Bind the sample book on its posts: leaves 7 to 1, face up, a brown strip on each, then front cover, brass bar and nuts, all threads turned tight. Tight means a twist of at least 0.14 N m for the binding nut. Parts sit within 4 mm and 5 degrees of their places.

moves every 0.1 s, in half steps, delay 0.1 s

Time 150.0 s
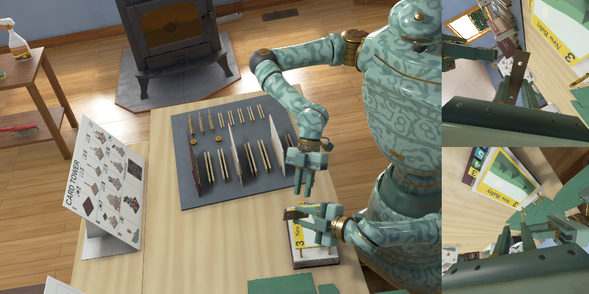C543 R513773485480581445585486449022e495721582 L507777465424528559477572435025e614784455

R483508613530464507500 L519512480473510464500
R480508618533462506506 L522514475469510460500
R480506618536464505500 L523514472465510459500
R481504621537464503500 L522514471464510461500
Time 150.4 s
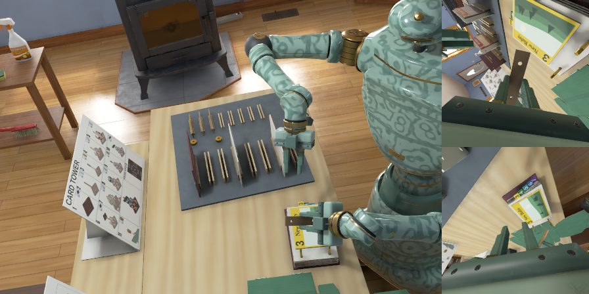C543 R509774507488590458595499469028e494720597 L511779460439557555489563423025e611774448

R482502619536466500500 L519516467465508462500
R479500620537466499500 L516518463464508461500
R479498620537466499500 L513518462463506463500
R483496608533468497500 L511520461462506465500
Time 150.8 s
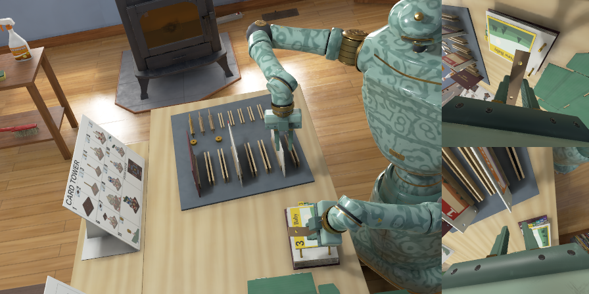C543 R504773537496598483600504499028e497718618 L515783451466587536500538408025e602756444

R485496591530474495500 L510522458461504467500
R488498568522482496500 L508522457463504468500
R493498539514488498500 L508524462464504468500
R497500519509494500500 L509528469471502474500
